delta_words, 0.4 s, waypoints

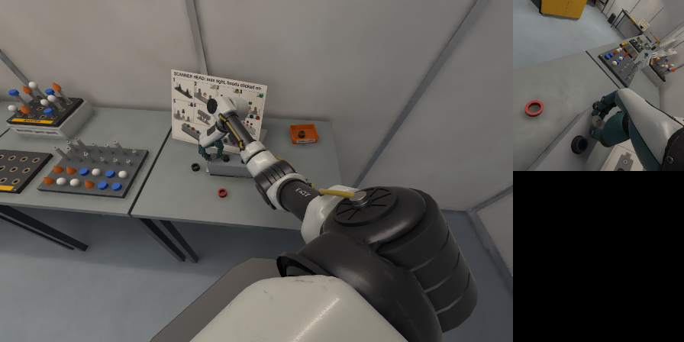R -168 627 545, 1 100 0, -99 1 -16, 17, tips 15 30 124, 24 63 125, 6 63 125, -10 40 61, -21 40 55. Base. Head -41 53. Camera 1539, 0 80 60, 100 0 0

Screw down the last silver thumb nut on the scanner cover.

R left 1 cw 46 close 15t502517495i498492498m500494498r500501497l500501497 B500500500
